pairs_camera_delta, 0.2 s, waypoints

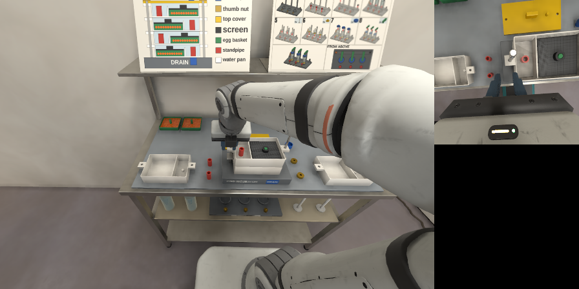R 40 6 555, 1 47 88, 100 1 -2, 26. Base. Head 1 43. Camera 572, 0 -73 -68

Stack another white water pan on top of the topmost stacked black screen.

position x=-55 y=+9 z=+11 rotation rx=-4.0 ry=-0.7 rz=+0.1 | base forward=+0 left=+0 turn_left=+0.0
